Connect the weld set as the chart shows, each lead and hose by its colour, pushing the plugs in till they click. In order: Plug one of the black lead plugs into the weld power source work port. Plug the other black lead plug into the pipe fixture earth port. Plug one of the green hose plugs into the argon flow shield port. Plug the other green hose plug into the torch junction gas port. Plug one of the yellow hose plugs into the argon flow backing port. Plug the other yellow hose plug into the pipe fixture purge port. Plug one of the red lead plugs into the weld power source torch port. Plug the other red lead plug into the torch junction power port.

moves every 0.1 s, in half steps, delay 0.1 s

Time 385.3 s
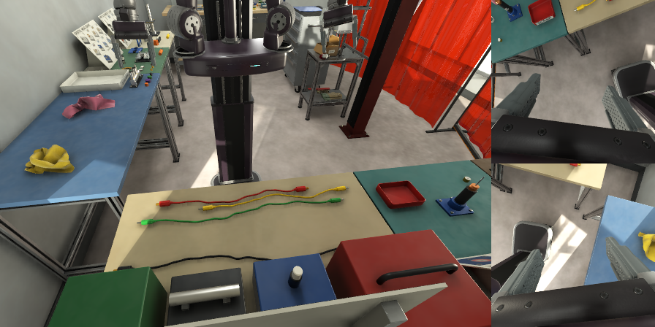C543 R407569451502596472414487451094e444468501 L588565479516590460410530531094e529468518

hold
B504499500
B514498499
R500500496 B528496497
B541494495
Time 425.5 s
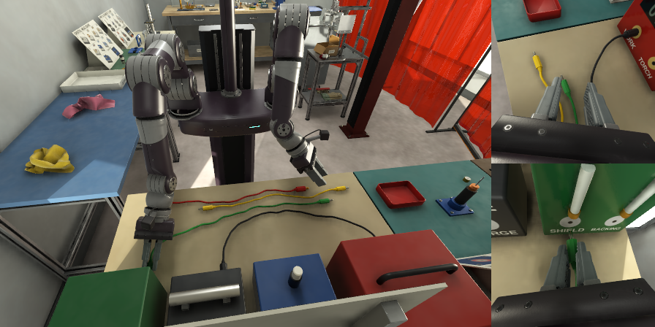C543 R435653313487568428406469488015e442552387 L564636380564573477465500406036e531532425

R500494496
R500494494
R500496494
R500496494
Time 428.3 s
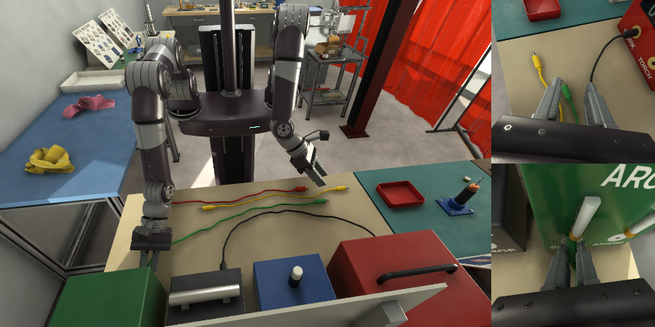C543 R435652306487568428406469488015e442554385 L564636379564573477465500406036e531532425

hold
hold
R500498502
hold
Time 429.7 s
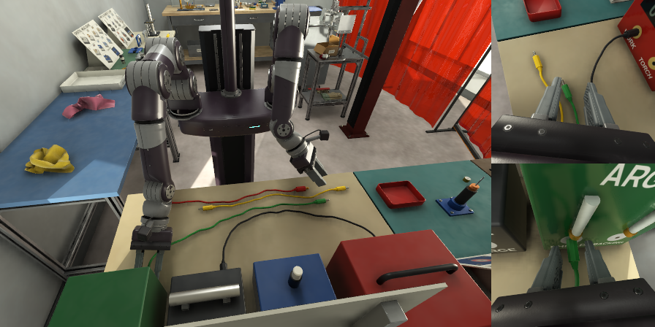C543 R435652306487568428406469488036e442553385 L564636380564573477466500406036e531533425

R493458556498518494500 L488518500500478500500
R493458564498526492500 L486524496498474500500
R493458570498532492500 L486530494498470500500
R494458578498536492500 L486534496500470500500
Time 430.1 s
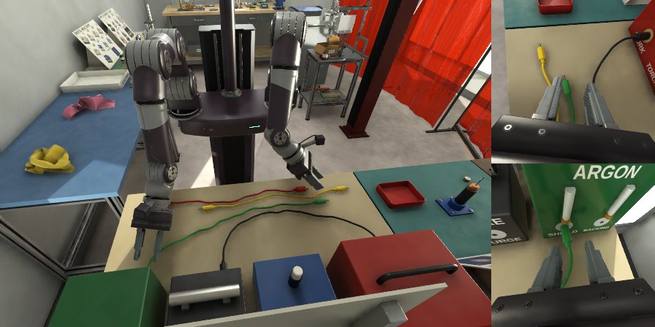C543 R434644316483568428404472496036e444543392 L562639379567573486479500402036e528537418

R494460580496536492500 L486536498500470500500
R494462582496536492500 L488536500498470500500
R494466582498536490500 L492534502498472500500
R494470580498538490500 L496528504500476500500
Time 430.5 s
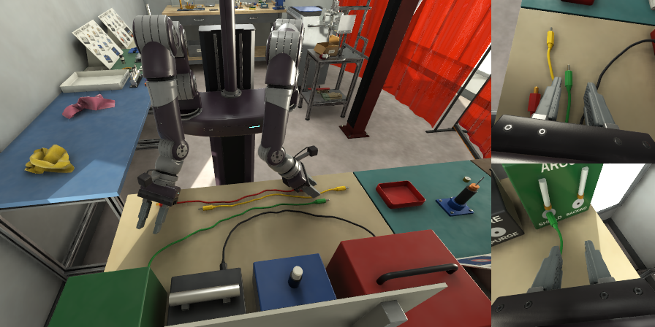C543 R433635335469567433405480524036e448533402 L558647378568573504505500400036e525545409

R495474576498538492500 L500520504500482502500
R495480572498536492500 L502510504498490502500
R495484568496536490500 L500502502498496500500
R493492562496538490500
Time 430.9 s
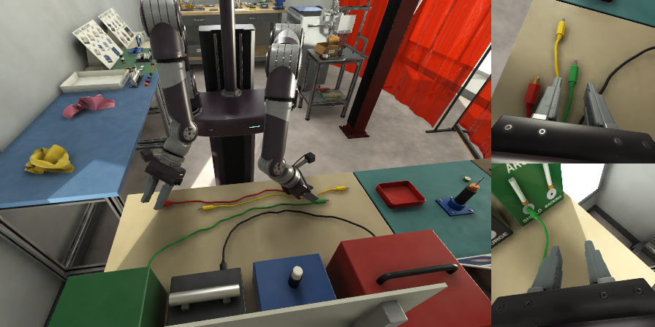C543 R432630351458569441413488548036e451526411 L558652378567573513519500402036e525551404

R493498554498538492500 L500498502500500500500
R493506542498536492500
R493514532498534490500
R494518522498530492500
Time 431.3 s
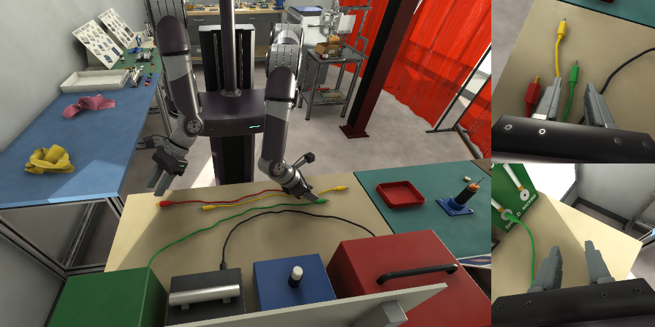C543 R431629362449571452428496570036e453524414 L558652378567573513520500402036e525551404

R494516512498524494500
R496510506498514496500
hold
hold
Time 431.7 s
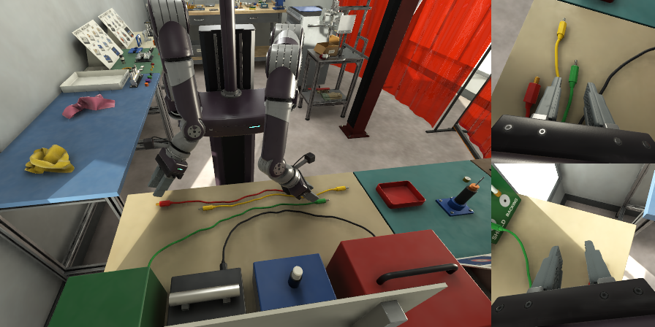C543 R429633364445573460442500581036e454526411 L558652378567573513520500402036e525551404

hold
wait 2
L502500502
hold
hold
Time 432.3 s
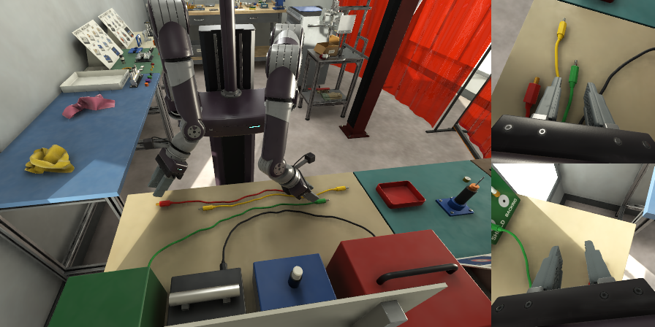C543 R429633364445573460442500581036e454526411 L558652378567573513520500402036e525551404

L514504504500500500487
L530512507500502500500
L538522507
L538528507500502500500
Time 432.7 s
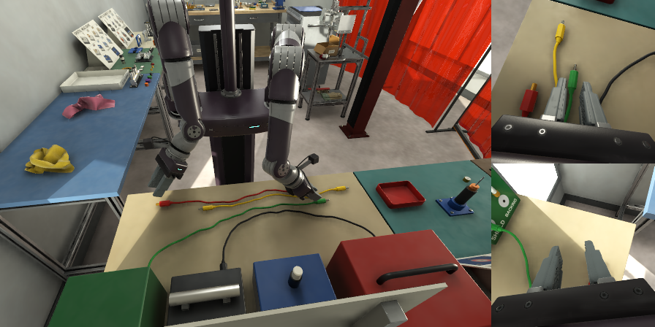C543 R429633364445573460442500581036e454526411 L561654378567573513519500402023e527552404

L532532507
L520532504500502500500
L510526504
L502518502
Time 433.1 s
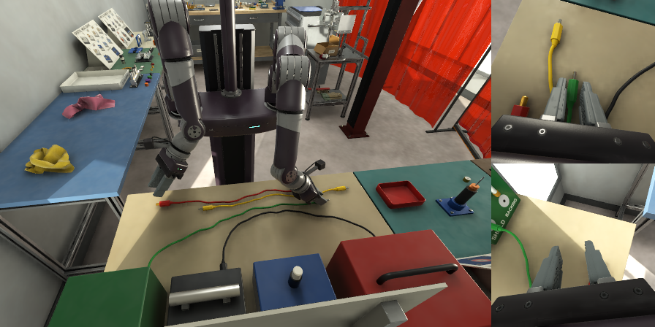C543 R430633364445573460442500581036e454526411 L568661379567573513518501402023e531557402

L500512502
hold
L500502502498502500477
hold
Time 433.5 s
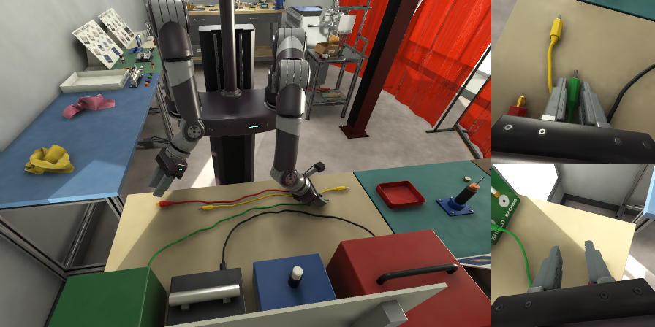C543 R429633365445573460442500581036e454526411 L568663379568573513518500402023e531559401

hold
hold
hold
hold
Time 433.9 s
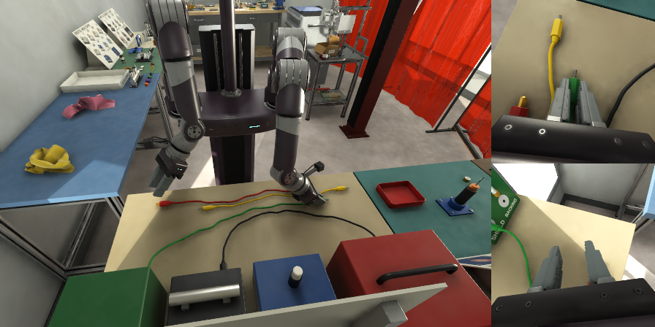C543 R429633365445573460442500581036e454526411 L568663380568573512517500402015e531559401

L500486496
L496472494498504500500
L490466492500512500500
L486468488500522500500
L478470482500530500500
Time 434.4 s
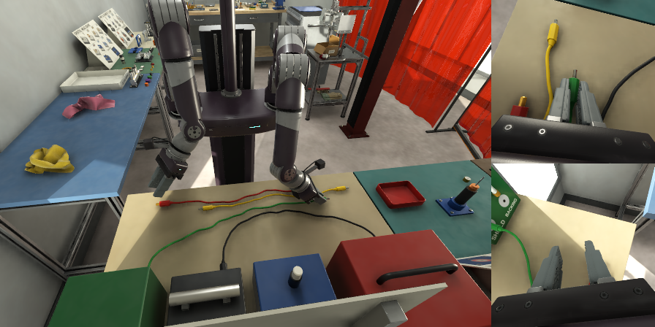C543 R430633364445573460442500581036e454526411 L567659378568573509513500401015e530555403

L472472477500534500500
L467472469500536500500
L463476465500536500500
L457480463500534500500
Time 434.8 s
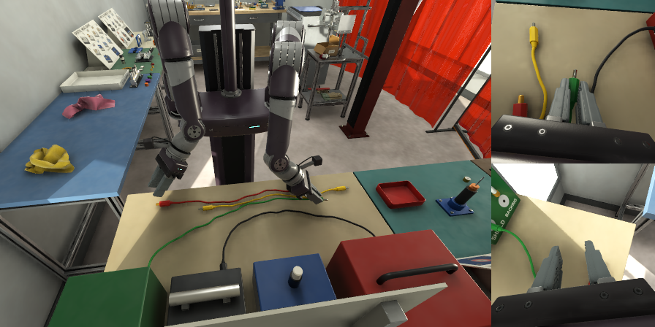C543 R429633365445573460442500581036e454526411 L563654374568573494492500400015e527549407

L453482461500534500500
L451484457500536500500
L447486455500536500500
L445490453500536500500
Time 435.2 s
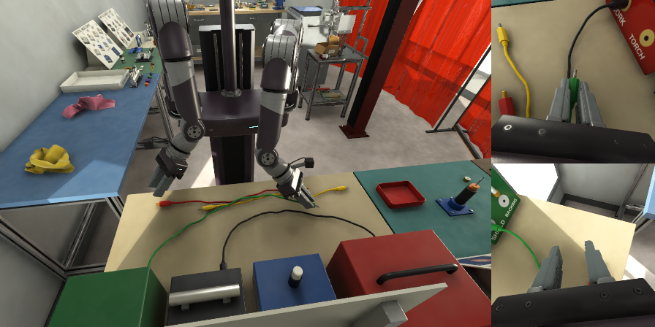C543 R429633364445573460442500581036e454526411 L552649364564573475463500407015e522547410

L443492451500536502500
L443494451500536502500
L445496453498536500500
L445498451498536500500
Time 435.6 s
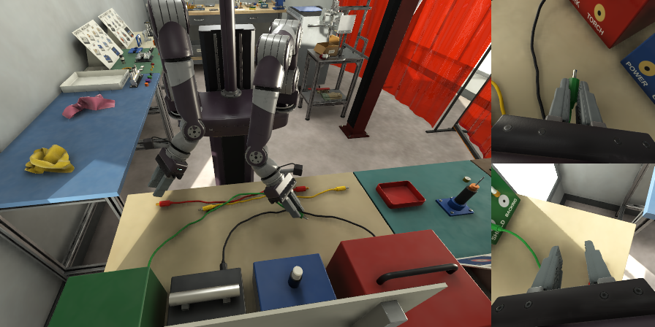C543 R429633364445573460442500581036e454526411 L540648353555573460440501420015e519547410

L445500451500536502500
L447502453500536502500
L451504453498536502500
L453506455500536502500
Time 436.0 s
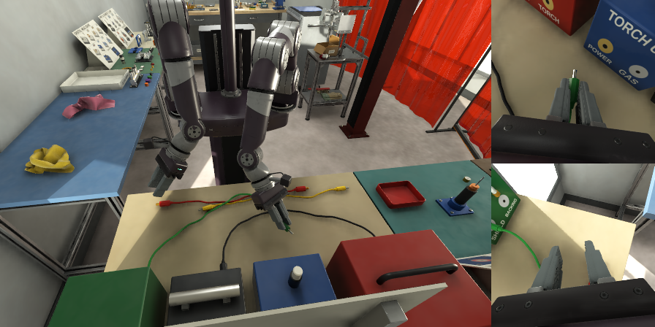C543 R429633364445573460442500581036e454526411 L528648342542573446421501439015e516549409

L457506457500536500500
L463508459500536502500
L469508461498536502500
L477508468498534502500
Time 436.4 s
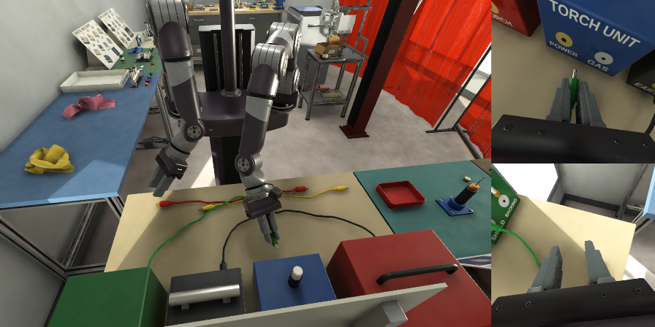C543 R429633364445573460442500581036e454526411 L518650332527573437408501462015e516552407

L483508474500532502500
L488508478500524500500
L494508482500516500500
hold
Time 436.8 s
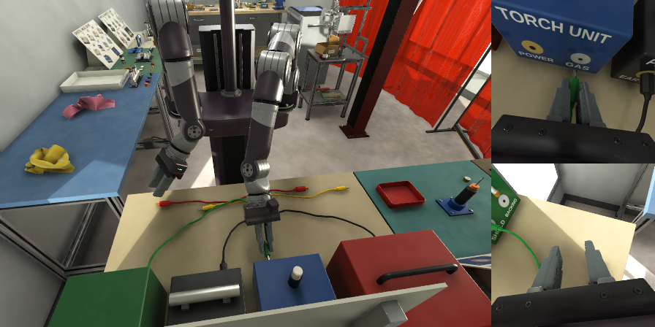C543 R429633364445573460442500581036e454526411 L514652326512573433401501483015e519556406

hold
L502498502
hold
hold
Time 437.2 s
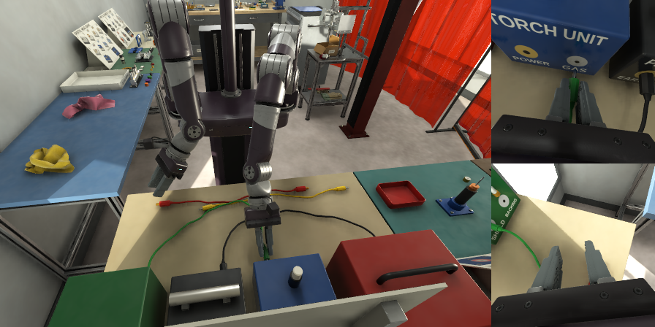C543 R429633364445573460442500581036e454526411 L513653324510573432401500486015e520557406

L500498500
L500500496498502500500
L500500494
L502498494
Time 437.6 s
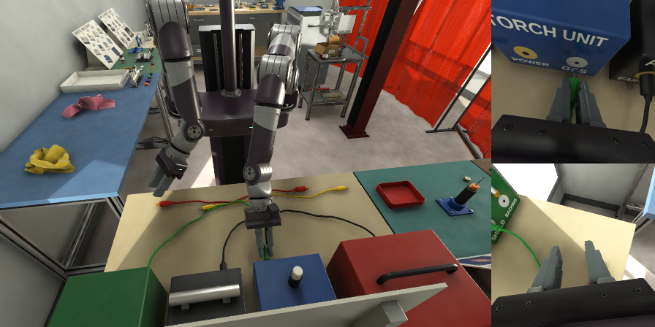C543 R429633364445573460442500581036e454526411 L513653323509573432401500487015e520558405

L502496494500502500500
L502498494
L502498492
L502498490498500500500
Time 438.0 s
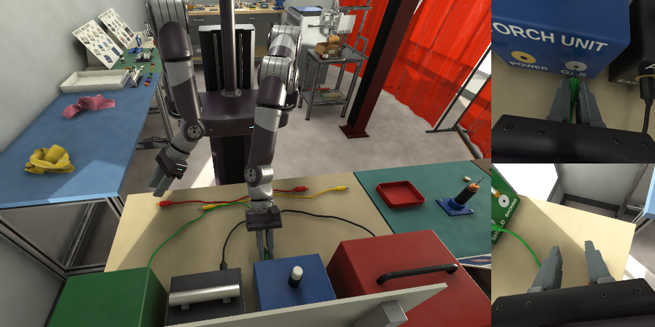C543 R429633364445573460442500581036e454526411 L514653322508573432401500488015e520558404

L502498490
L502498492
L502498490
L502500488
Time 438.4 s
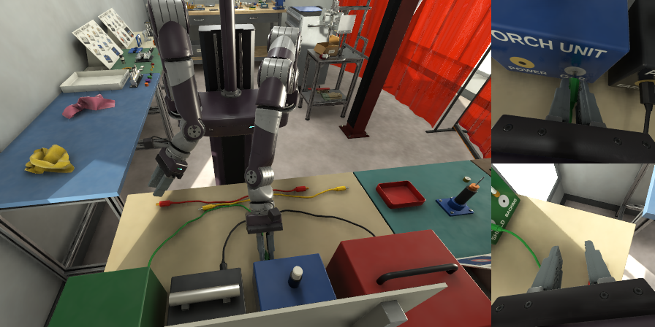C543 R429633365445573460442500581036e454526411 L514653320508572431401500488015e521559403

L502500486
L502500484
L502500486
L504500484
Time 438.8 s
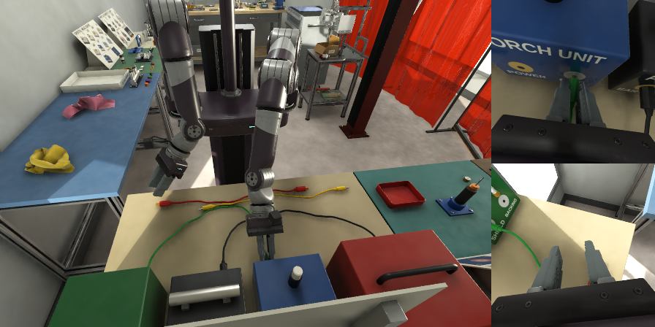C543 R429633365445573460442500581036e454526411 L514653318508572432401500488015e521560402

L504500480
L504500476
hold
hold
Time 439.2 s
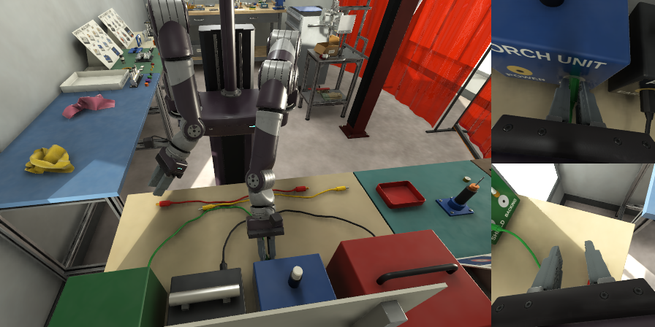C543 R429633365445573460442500581036e454526411 L514653316508573432401500488015e521560400

L502500490
L502500494
L502500500
L500500504
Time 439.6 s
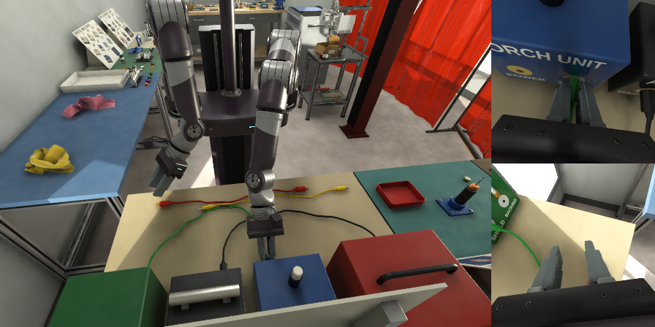C543 R429633365445573460442500581036e454526411 L514653317508573432401500488015e521560400

L500500508
hold
hold
L500498508502500500521
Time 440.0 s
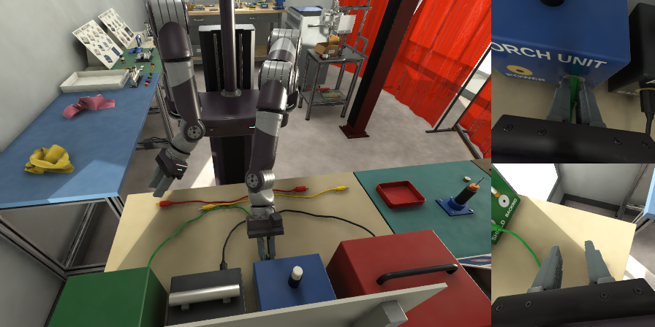C543 R429633364445574460442500581036e454526411 L514653317508572431401500488015e521560402

hold
hold
hold
L500496504
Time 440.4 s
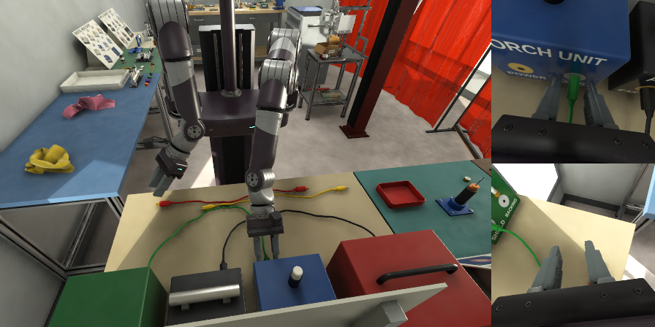C543 R429633365445573460442500581036e454526411 L514653317508572432401500488036e521559402

L504486518
L507474534500498500500
L521464550500488500500
L535458563500478502500
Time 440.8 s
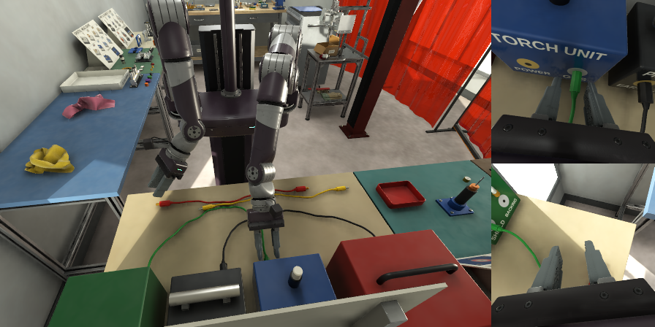C543 R429633364445574460442500581036e454526411 L515649322509572432401500487036e521556405

L551456571500472502500
L563458577500468500500
L570462579502466500500
R506498502 L573464577502466500500
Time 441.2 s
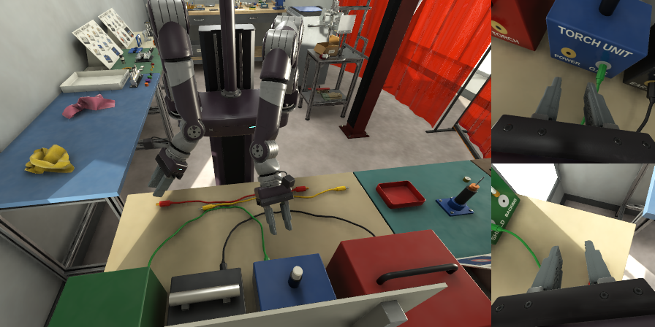C543 R429633365445574460442500581036e454526411 L525641335520572434405499470036e523545414

R522500506500504500500 L577466577502468498500
R542504511500508502500 L577470575502470498500
R564508513500510502500 L581472576502470500500
R582510518500512500500e532508499 L583474576502470500500e523462532
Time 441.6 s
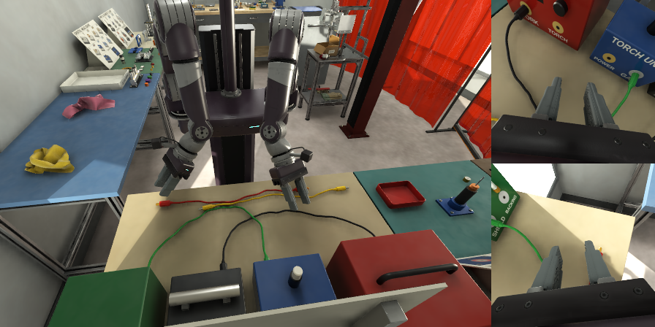C543 R436634366443573463445500583036e458527410 L542633353535573441415499447036e528535424

R596514520500514500500e528510507 L583478576502468500500e522460520
R600520524500516500500e530518507 L583478576502468498500e522462514
R602528524500516500500 L585482576502466498500e522468512
R600534522500516500500e544524497 L585486574502464500500e524472506
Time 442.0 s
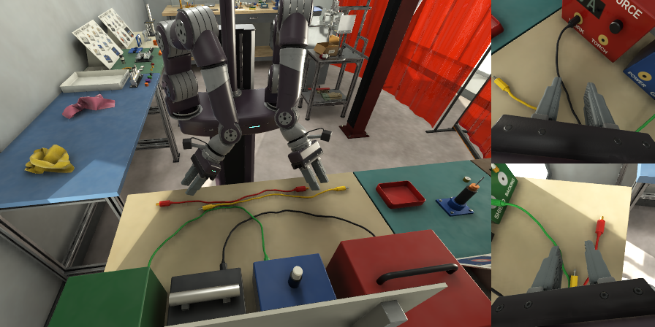C543 R456637370440574469454500589036e470532413 L559629369547573451428499430036e533527431

R592544520500518500500 L583492568502462500500e522480500
R578552517500520500500 L575500563502462498500e520492498
R548554513500518498500 L563506551500462498500e518502488
R520548506500514498500 L549512541500464498500
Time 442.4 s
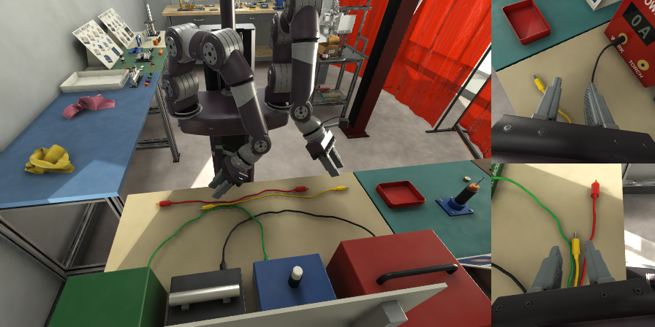C543 R473645374436573476465500594036e485544411 L574628381556574463446499416036e538523433

R504528502 L530514525502468498500
L514514512502478498500
L504508506500488500500
hold
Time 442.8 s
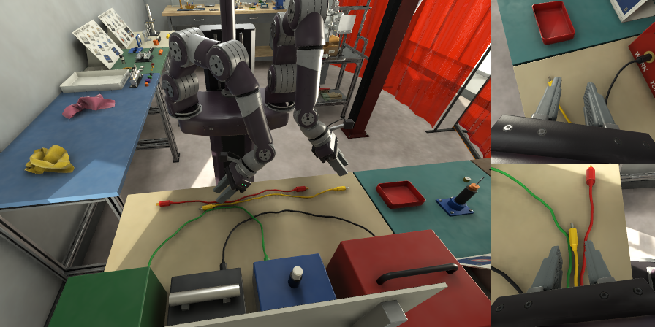C543 R476652374435573480471500596036e488550409 L582631387563574477467500406036e540525428

hold
hold
hold
hold
hold
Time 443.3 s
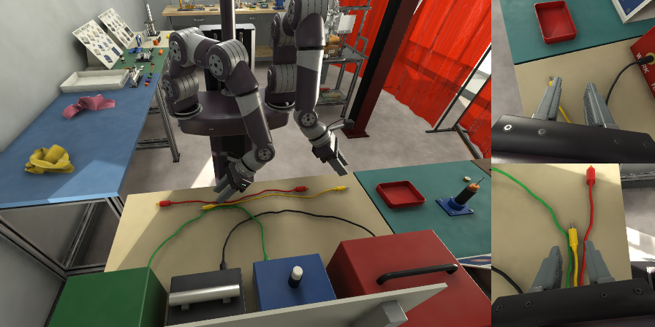C543 R476652375435573480471500596036e488550409 L582631387563574478468499405036e541526427

L496498502
R496498502
hold
hold
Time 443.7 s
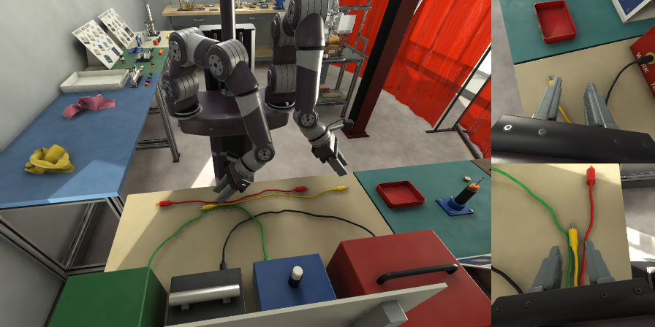C543 R476652374435573480471500596036e488550409 L582631387563574478468499405036e540526427

R498500500500500500487
R486504498500502500500
R474508495
R464518493500504498500
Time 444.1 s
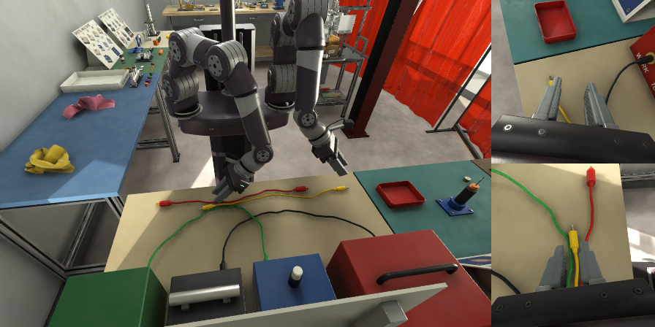C543 R475652374435573481471500596023e487550408 L582631387563574478468499405036e540526427

R462524491500504498500
R470528493500504500500
R480528498498502500500
R490524500
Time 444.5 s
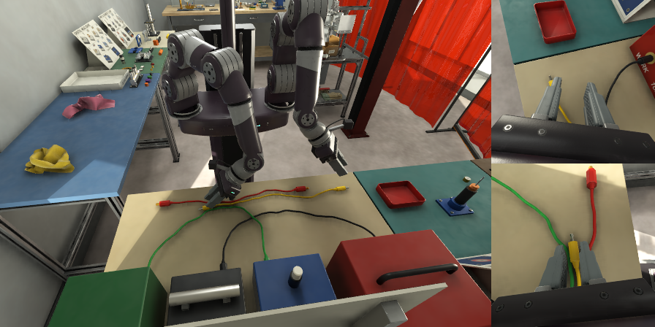C543 R468658372434574483474499597023e485554404 L582631387563574478468499405036e540526427

R496518502
R498510502
R498506502
hold
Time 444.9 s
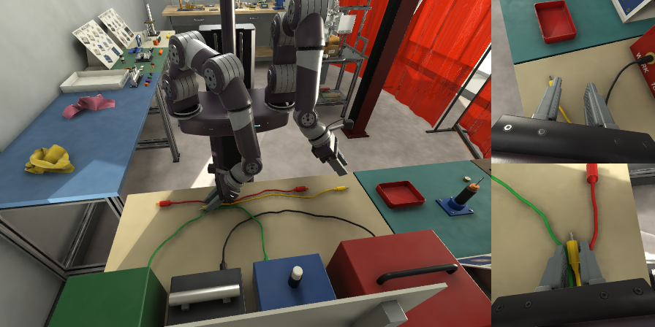C543 R467662372435574482474500597023e485557403 L582631387563574478468499405036e540525427

L498498502
R498502500500500500477
hold
hold
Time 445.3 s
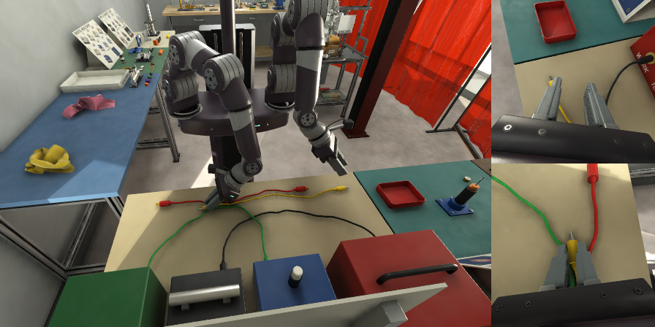C543 R467662372434573482474501597015e485557403 L582631387563574478468499405036e540526427

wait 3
R494486500
R492472496502496500500
R486466490504488502500
R482466486504478504500
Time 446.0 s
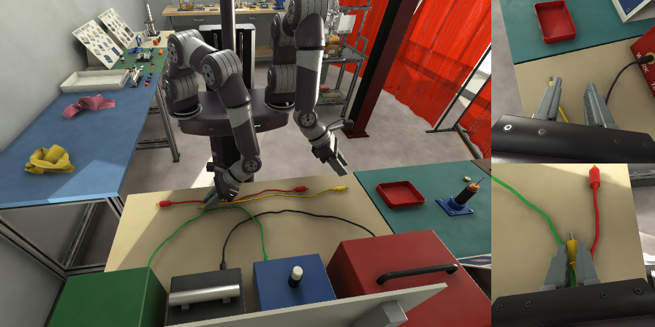C543 R466659371435574482473500596015e484555404 L582631387563574478468499405036e540526427

R474466478504470506500
R467468469504468506500
R459472461504466506500
R453474457504466508500
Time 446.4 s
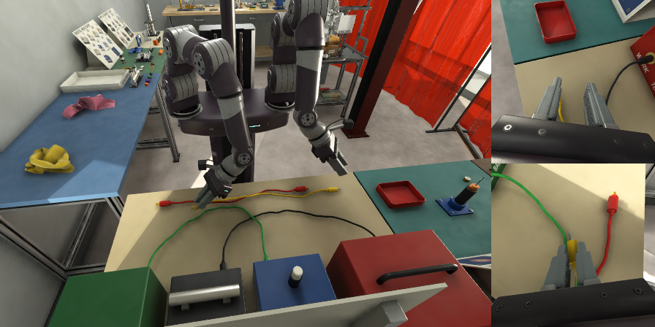C543 R460652365438572470452495588015e479548405 L582631387563574478468499405036e540525427

R449478453502466508500
R447482449502466506500
R443484447504464506500
R441488445504464508500
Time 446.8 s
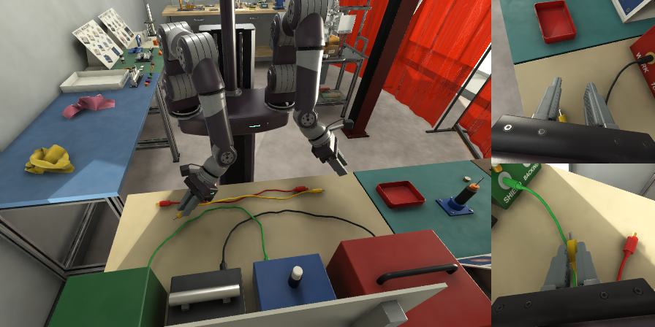C543 R450648355442570458434490575015e470544403 L582631387563574478468499405036e540525427

R439490441504466506500
R439494439504466506500
R441496437502464506500
R443498437502464506500
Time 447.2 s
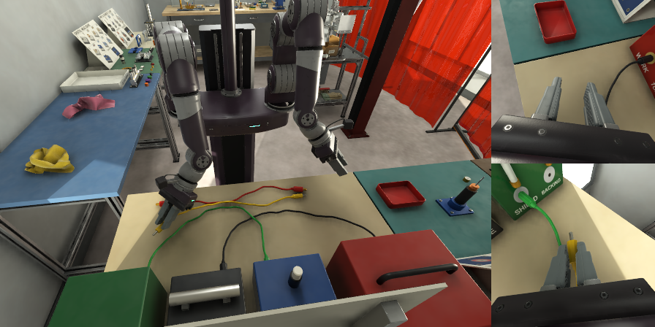C543 R436646341452569446416483552015e458543400 L582631387563574478468499405036e540525427

R445500439502464506500
R447502441504464506500
R451504443504464506500
R457504445502466506500
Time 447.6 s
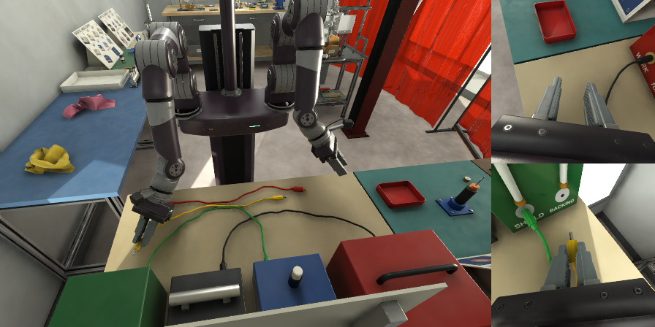C543 R424647327464569437407477528015e445546397 L582631387563574478468499405036e540525427

R463506449502466506500
R469508451504466506500
R477510458504466506500
R485508464502470504500
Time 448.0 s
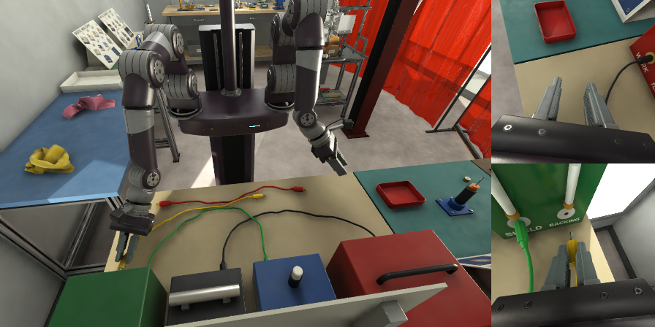C543 R416649316477569432404472503015e436551395 L582631387563574478468499405036e540525427

R493506472502476504500
R496506480502484502500
R498502490
R500500498500498500500
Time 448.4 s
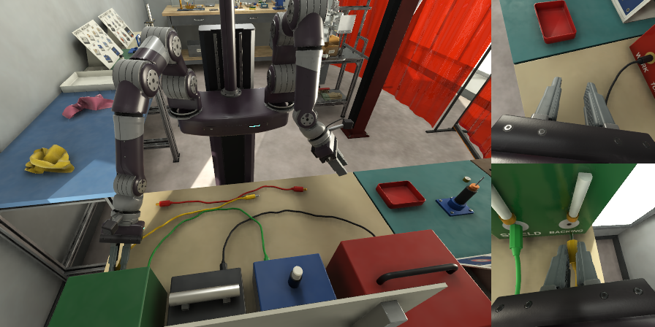C543 R414651310486570430405469488015e431556394 L581631387564574478468499405036e540525427

hold
hold
R502498502
L500498502
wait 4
R500496498
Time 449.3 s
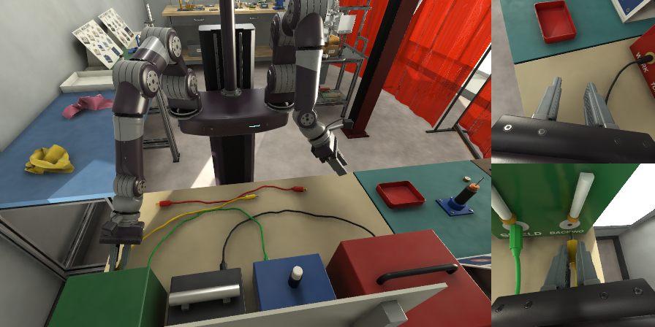C543 R415651310486570430406469488015e431557393 L581631387564574478468499405036e540525427

R502494494
R502494492
R502496492
R500498492
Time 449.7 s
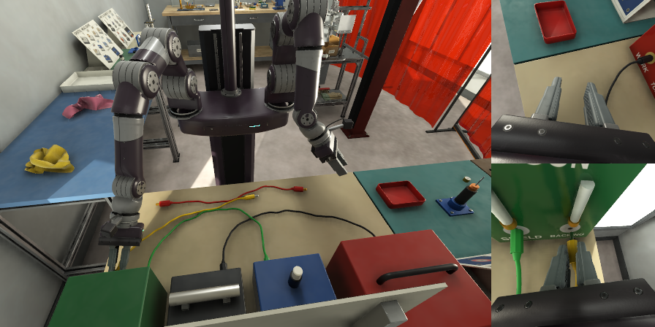C543 R415651309486570430406469488015e431557393 L581631387564574478468499405036e540525427

R500498492
R502496490
R502496490
R500498490
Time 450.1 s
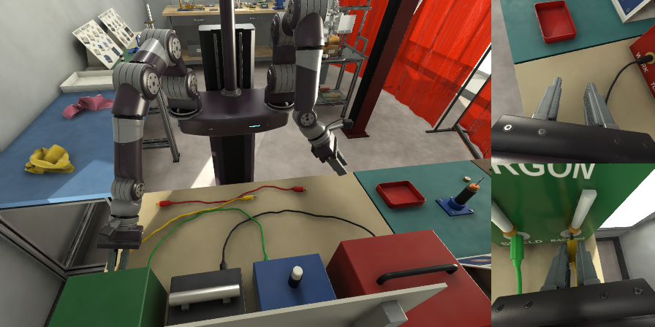C543 R415651306486570430406469488015e431557392 L581631387564574478468499405036e540525427

R500498488
R500498486
R500498484
R500498486
